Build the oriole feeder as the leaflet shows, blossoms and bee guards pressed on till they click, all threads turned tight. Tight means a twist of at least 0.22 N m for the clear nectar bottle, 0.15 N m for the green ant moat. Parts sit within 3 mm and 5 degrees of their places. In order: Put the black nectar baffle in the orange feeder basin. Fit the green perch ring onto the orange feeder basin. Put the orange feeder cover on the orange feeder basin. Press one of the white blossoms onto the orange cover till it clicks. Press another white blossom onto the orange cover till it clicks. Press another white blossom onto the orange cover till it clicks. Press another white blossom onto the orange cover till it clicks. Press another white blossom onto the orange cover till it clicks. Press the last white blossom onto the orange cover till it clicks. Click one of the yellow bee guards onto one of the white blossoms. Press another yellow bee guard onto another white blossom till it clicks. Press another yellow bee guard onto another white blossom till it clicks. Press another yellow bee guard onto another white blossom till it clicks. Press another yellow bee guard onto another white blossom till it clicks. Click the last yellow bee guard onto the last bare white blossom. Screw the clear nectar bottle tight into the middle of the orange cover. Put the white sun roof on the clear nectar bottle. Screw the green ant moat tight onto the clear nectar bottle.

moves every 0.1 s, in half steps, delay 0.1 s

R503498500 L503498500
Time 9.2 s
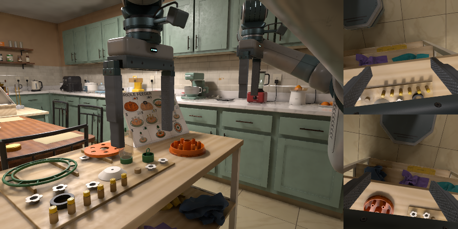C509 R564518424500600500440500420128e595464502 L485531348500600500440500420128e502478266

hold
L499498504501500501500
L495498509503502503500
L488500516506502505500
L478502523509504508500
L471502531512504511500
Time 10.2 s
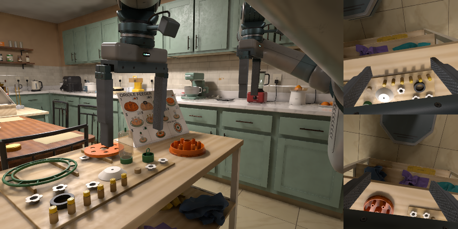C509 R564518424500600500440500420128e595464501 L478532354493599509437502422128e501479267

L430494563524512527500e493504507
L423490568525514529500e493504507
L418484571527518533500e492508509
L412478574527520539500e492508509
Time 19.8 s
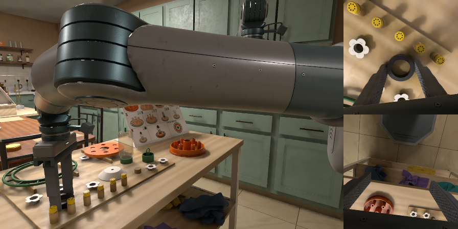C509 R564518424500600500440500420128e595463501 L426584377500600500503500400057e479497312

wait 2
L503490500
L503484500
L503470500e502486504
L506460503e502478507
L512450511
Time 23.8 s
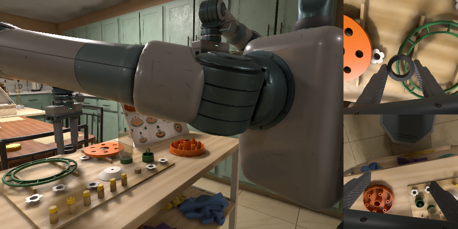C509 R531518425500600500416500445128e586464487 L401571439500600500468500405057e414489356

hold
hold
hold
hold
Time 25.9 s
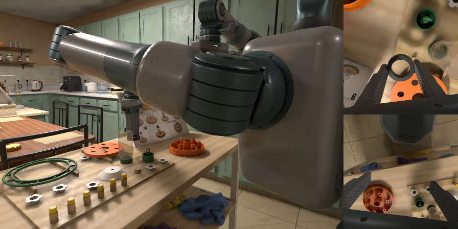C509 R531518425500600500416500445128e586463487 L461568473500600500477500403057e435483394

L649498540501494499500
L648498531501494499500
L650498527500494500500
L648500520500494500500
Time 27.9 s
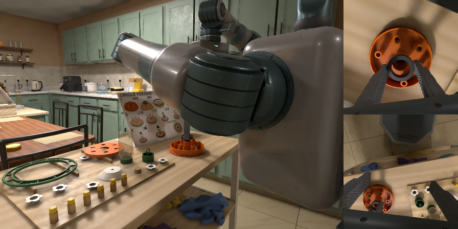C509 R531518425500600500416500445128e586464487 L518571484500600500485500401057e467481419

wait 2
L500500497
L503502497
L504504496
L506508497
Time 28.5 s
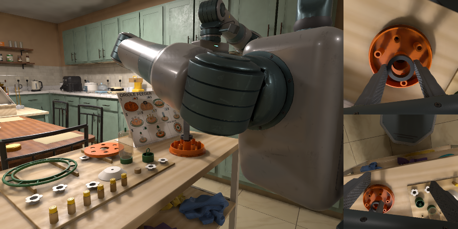C509 R531518425500600500416500445128e586464487 L518571484500600500485500401057e466481419

L506516497
L506524497
L503538497
L500548497
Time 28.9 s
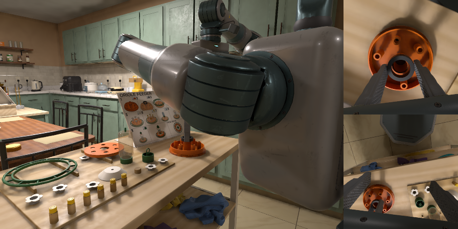C509 R531518425500600500416500445128e586464487 L519573484500600500485500401057e467483420

L500554497
L500550497
L501536499
L500524497
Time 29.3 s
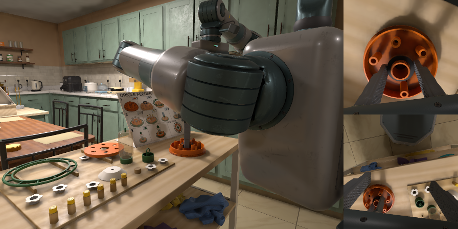C509 R531518425500600500416500445128e586464487 L519582484500600500485500401057e467487421

L500510497
L500504497500500500510
L500500497500500500509
hold
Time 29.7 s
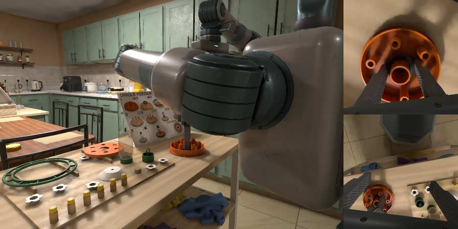C509 R531518425500600500416500445128e586464487 L519585484500600500485500401067e467489422

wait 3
L501492499
L501484499
L501470499
L500458497
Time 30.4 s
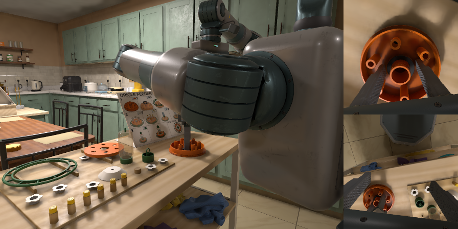C509 R531518425500600500416500445128e586464487 L519584484500600500485500401066e467489422

L498444496
L497432494
L491428486500498500500
L481428474500494500496e479452475
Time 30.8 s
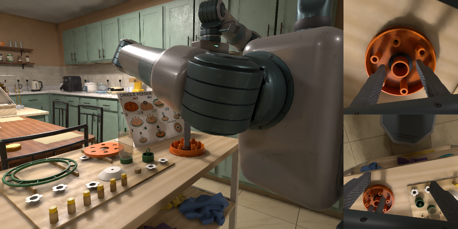C509 R531518425500600500416500445128e586464487 L519577484500600500485500401066e467485420

L466438455500490500500
L450446437500486500496
L432458415500484500500
L418466400500480500495
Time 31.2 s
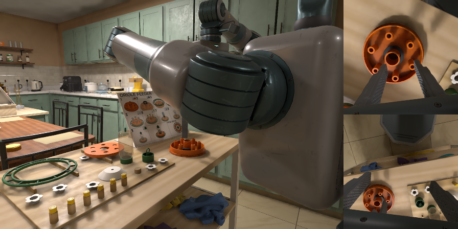C509 R531518425500600500416500445128e586463487 L514566478500600500490500401058e461477415

L410472392499478499500e409464407
L407476386499478499496
L402480388497478500500
L400484388497476500495
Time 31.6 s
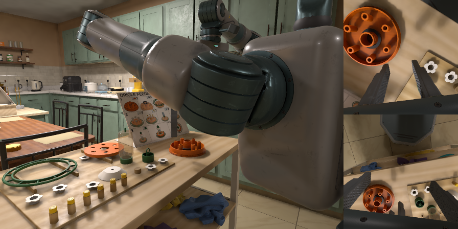C509 R531518425500600500416500445128e586464487 L500562462500600501501501400049e446470400

L394488394497476500500e418490386
L390492398497476500496e422496381
L386494402499476501500e427502378
L385496404499476501496e430508372
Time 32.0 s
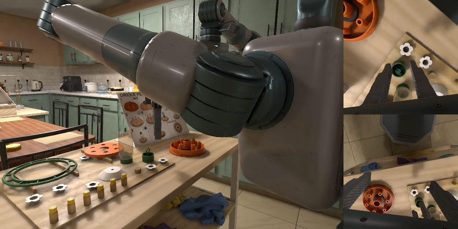C509 R531518425500600500416500445128e586464487 L483560445500600500514500401040e432467381

L383498405499476501500e437512371
L382500407499478501495e443520371
L383500408499478501500e450524369
L382502410499478501496e457528370
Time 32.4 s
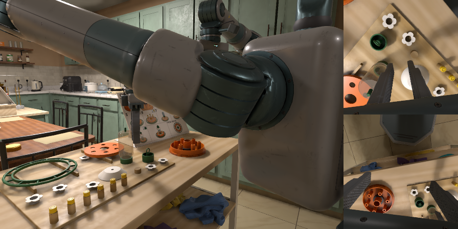C509 R531518425500600500416500445128e586464487 L464559430500600501527500404031e421469360

L379506415499476501500e464534377
L378512420499476501496e472536384
L375518425499476501500e476544393
L371526430499476501495e482544404
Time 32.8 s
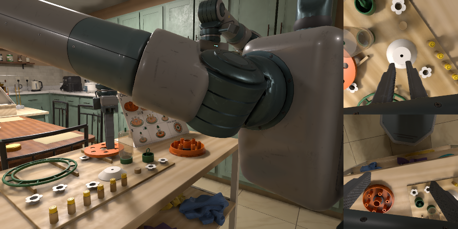C509 R531518425500600500416500445128e586464487 L444560417500600501539500408023e415474339

L372530435499476501500e485548413
L372532438499476501497e489552421
L379534442499478501500e492548432
L390534448499480501500
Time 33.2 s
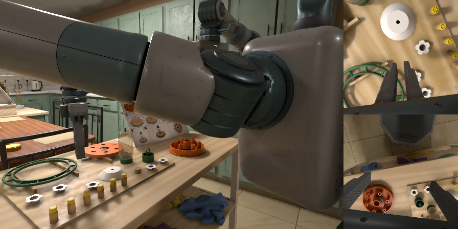C509 R531518425500600500416500445128e586464487 L423565406500600500551500414015e412482323

L411532455499484501500
L431528466499488501500
L455524478
L475516488
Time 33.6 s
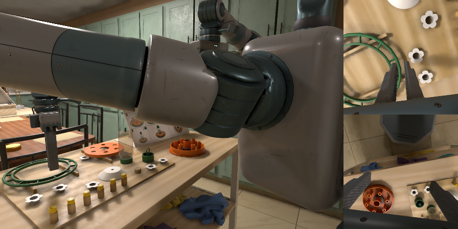C509 R531518425500600500416500445128e586464487 L407571399501600500559499419015e411488315

L490508493501498501500
hold
L501500499
hold
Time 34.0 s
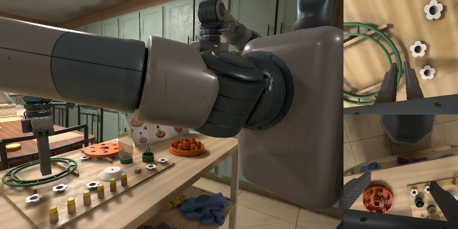C509 R531518425500600500416500445128e586464487 L404573398500600500560500420015e411489314

hold
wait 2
L506496503
hold
hold
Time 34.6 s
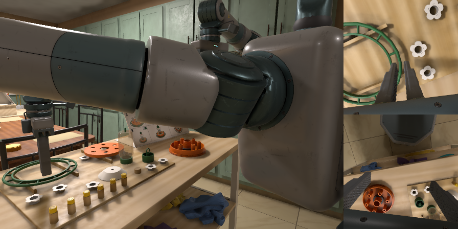C509 R531518425500600500416500445128e586464487 L404573398500600500560500420015e411489314

hold
hold
L504508498
L503518497
L503534497
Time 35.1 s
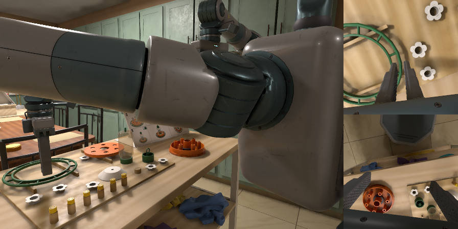C509 R531518425500600500416500445128e586464487 L404573398500600500560500420015e411489314

L501544499
L501540499
L501530499
hold
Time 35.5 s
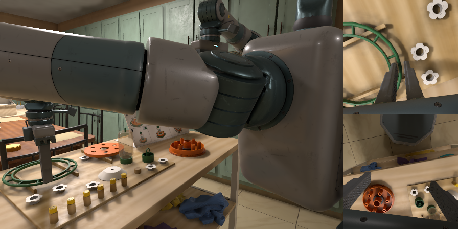C509 R531518425500600500416500445128e586464487 L404580398500600500560500420015e410492315

hold
hold
hold
L503498500500500500485
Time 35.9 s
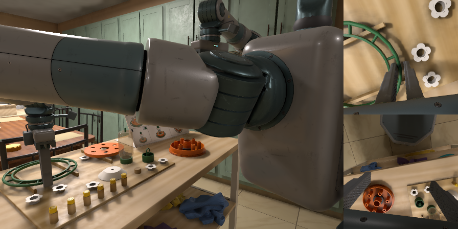C509 R531518425500600500416500445128e586464487 L404582398500600500560500420015e410493315

hold
hold
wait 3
R513502495500504500500 L503492500
R522504491500508500500 L503484500
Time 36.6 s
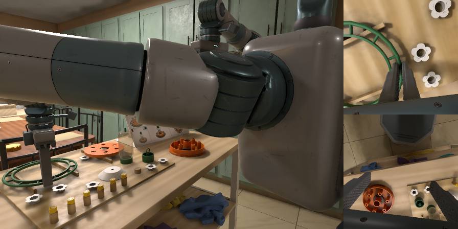C509 R531518425500600500416500445128e586464487 L404582398500600500560500420008e410493315

R540510483500514500500 L504470501
R556514475500520500500 L509458503
R565518471500524500500 L520442508
R567520469500524500500 L535430516
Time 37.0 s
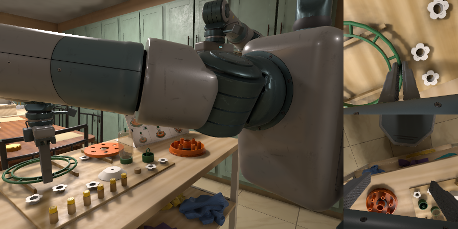C509 R535519423500600500413500451128e589463487 L404579398501600500560500420008e410492315

R558518472500522500500 L555420526
R545514481500516500500 L574416535
R528506488500510500500 L591414543
L604412550e509442558
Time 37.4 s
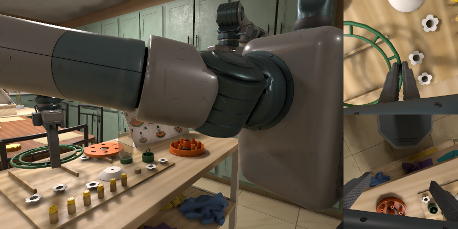C509 R544522418500600500408500462128e593460487 L411567401500600500561500420008e411487317

R508500497 L610414552
Re504500501 L614414554
L617422556
L620428556
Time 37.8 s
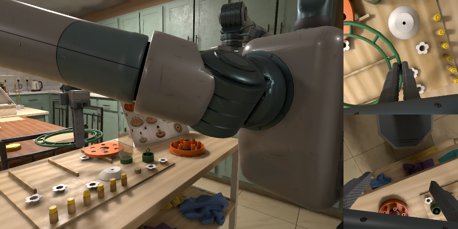C509 R546523418500600500407500464128e594460487 L428554410500600500561500420008e413478326

L623442559e529440595
L627456560e533442599
L630472563e536448605
L634484564e543458616
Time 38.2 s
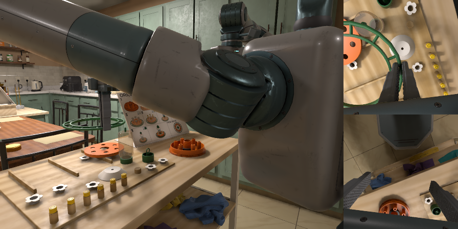C509 R546523417500600500407500464128e594459486 L447544419500600500561500420008e417468340

L636492566e547462617
L637496567e554466621
L637498567e561470622
L638500566e567474622
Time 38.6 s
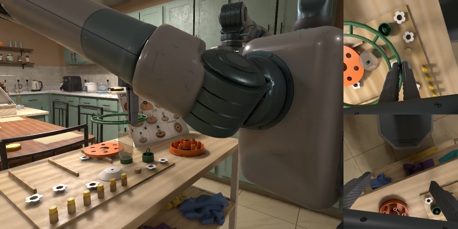C509 R546523418500600500407500464128e594459486 L468542430500600499561500420008e424461358

L636508566e571482620
L633518563e575490619
L628532562e578500616
L625544559
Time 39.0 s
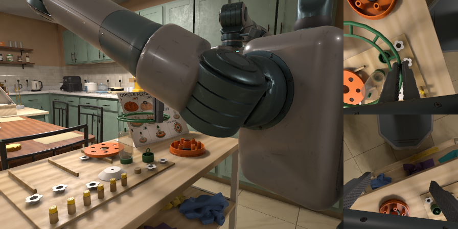C509 R546523418500600500407500464128e594459486 L489543440500600499561500420008e436457378

L621558558
L620568556
L617574556
L615576555e590542603
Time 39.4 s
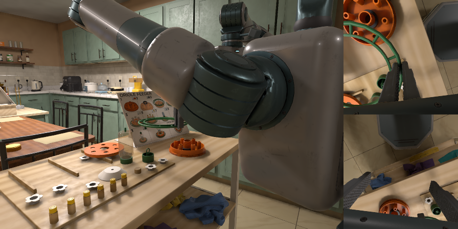C509 R546523418500600500407500464128e594459486 L509552450500600499561499420008e449459396

L607576550
L597574546
L578564537
L561554529
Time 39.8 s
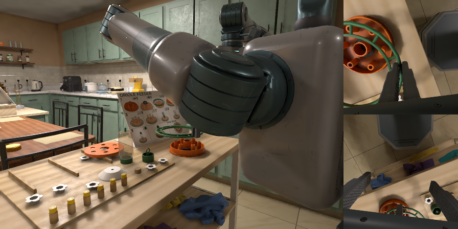C509 R546523418500600500407500464128e594459486 L527564459500600499561499420008e463466411

L539538517
L523524508
L510512501
hold
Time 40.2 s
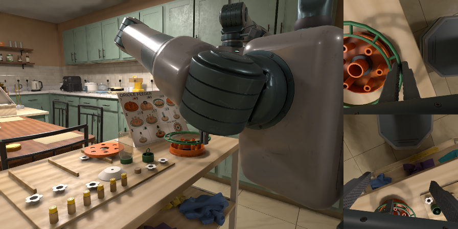C509 R546523418500600500407500464128e594459486 L535572463500600500560500420008e470471418

hold
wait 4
R500498494 L497498497
R498496493 L496498496
hold
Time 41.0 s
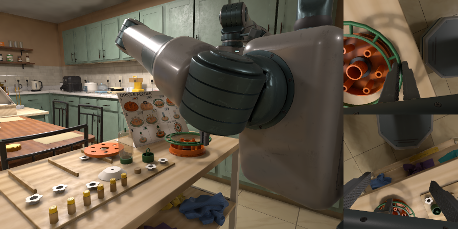C509 R546523418500600500407500464128e594459486 L535573463500600500560500420008e471472418

hold
hold
hold
L500504497
L500512497
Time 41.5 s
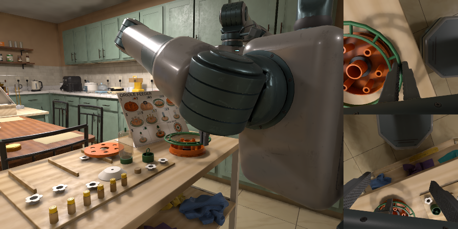C509 R546522417500600500407500464128e593458486 L535573462500600500560500420008e470472418

L500524497501502501500
L500532500
L500534500
L500532500500500500500
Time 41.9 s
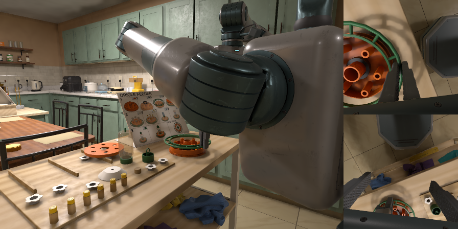C509 R546522417500600500407500464128e593458486 L535577462500600500560500420008e471473419

L500530497
L500530497
L499528499
L499526499
